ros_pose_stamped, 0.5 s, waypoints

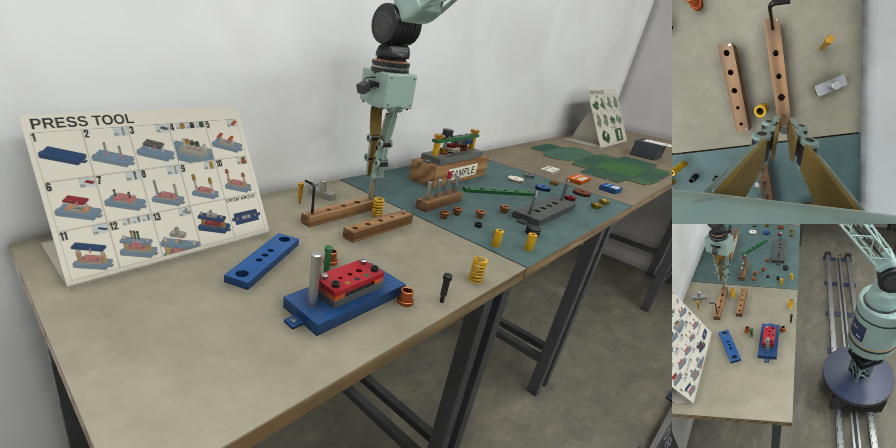R 777 -425 961, 0 0 -100, 76 -65 0, 14. Base. Camera 491 623 1292, 31 -85 -42, -92 -38 10
pose: {position: {x: 0.7771, y: -0.4250, z: 0.9612}, orientation: {x: 0.910, y: 0.415, z: -0.001, w: 0.001}}
gripper: {position: 0.0144}
base: {forward: 0.0000, left: 0.0000, turn_left: 0.000}

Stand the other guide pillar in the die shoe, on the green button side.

pose: {position: {x: 0.7752, y: -0.4214, z: 1.0034}, orientation: {x: 0.908, y: 0.420, z: 0.000, w: 0.001}}
gripper: {position: 0.0076}
base: {forward: 0.0001, left: -0.0001, turn_left: 0.000}
